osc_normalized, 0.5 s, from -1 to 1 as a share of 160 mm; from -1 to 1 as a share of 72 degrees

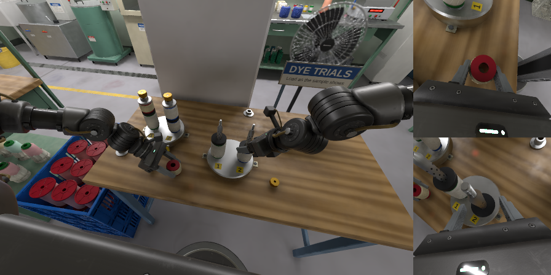R 494 -68 126, 44 43 -79, 70 -71 0, 74. L 405 193 32, 0 -71 -71, -100 0 0, 52. Base. Head 11 49. Camera 128 15 558, 65 12 -75, 19 -98 0

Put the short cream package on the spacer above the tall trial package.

[0.082, -0.394, 0.244, 0.014, -0.006, 0.038, -0.35, 0.091, -0.133, 0.541, 0.000, 0.000, 0.000, 0.12, 0.000, 0.000, 0.000, 0.000, 0.000]
